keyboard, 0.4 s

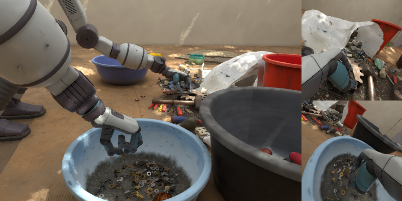R -76 403 546, -1 100 1, 98 0 21, 0, tips 24 48 134, 27 71 136, 9 56 78. L 217 441 1226, 26 65 -72, -94 0 -34, 20, tips 21 -29 153, 23 -83 155, 9 -56 78. Camera 512, 1 38 92, 100 -2 0

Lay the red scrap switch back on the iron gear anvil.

R> a1 f33 s3 L> f14 x15
